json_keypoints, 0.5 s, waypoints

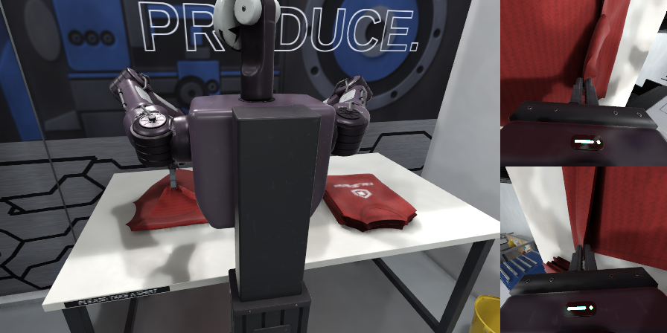R 367 -255 847, -57 -3 -82, 82 4 -57, 4. L 456 257 887, -52 -3 -85, -85 -4 52, 5. Base. Camera -543 110 1400, 90 -15 -41, -16 -99 1
{"right": {"points": [435.7, -251.3, 945.6, 357.4, -255.1, 853.9, 377.1, -254.1, 840.1]}, "left": {"points": [518.4, 260.2, 989.6, 445.4, 256.0, 893.7, 466.5, 257.2, 880.8]}, "base": [0.0, 0.0, 0.000]}

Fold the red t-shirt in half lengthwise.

{"right": {"points": [445.8, -250.2, 934.2, 363.8, -254.4, 846.1, 379.5, -253.7, 833.8]}, "left": {"points": [535.8, 261.1, 955.0, 458.2, 256.8, 862.6, 480.4, 258.0, 847.7]}, "base": [0.1, 0.2, 0.000]}
